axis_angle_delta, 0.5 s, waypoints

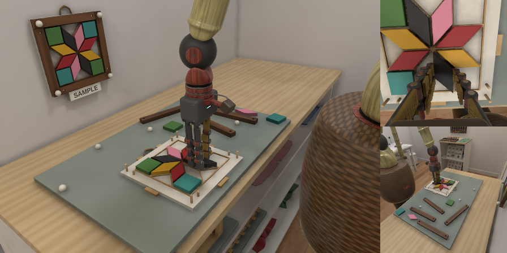R 416 186 58, 1 0 -100, 7 -100 0, 32. Base. Camera 17 668 477, 59 -66 -46, -76 -65 -4

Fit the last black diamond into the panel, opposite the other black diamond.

position: 0.0 -0.1 -0.6; rotation: -0.26 0.89 -0.37 0.3; gripper: 0.0
base: 0.0 0.0 0.0
